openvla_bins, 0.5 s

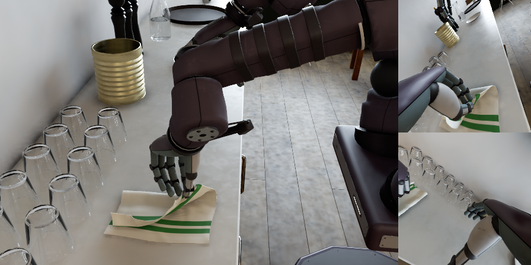R 28 -120 908, 0 86 52, -99 -5 10, 114, tips 15 -24 137, 21 109 141, 4 109 141, -13 110 136, -28 111 118. L -28 109 763, 1 86 51, 42 46 -79, 0, tips 15 -32 140, 22 -46 141, 4 -44 141, -13 -43 136, -28 -45 120. Camera 554, 0 -86 -52

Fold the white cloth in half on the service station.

128 128 128 128 128 128 255 128 128 128 128 128 128 128 128 128 128 128 128 128 128 128 134 160 124 121 121 120 0 128 128 128 128 128 128 128 128 128 128 128 128 128 128 128
